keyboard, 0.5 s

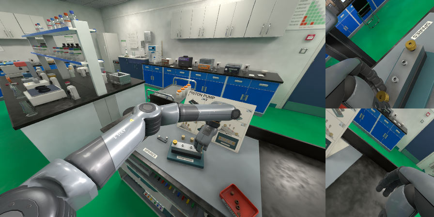R 555 362 146, -1 100 0, 59 0 80, 56, tips 17 11 124, 27 83 125, 6 83 124, -16 83 121. L 198 474 388, 8 99 7, 68 -11 72, 18, tips 17 -26 124, 25 -61 126, 6 -59 125, -13 -42 57. Base. Camera 584, 0 52 85, 100 0 0

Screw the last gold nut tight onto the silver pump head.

R> x1 L> d1 e2 z15 thumb 0 5 0 index 1 -11 0 middle 0 -11 0 ring 0 1 5
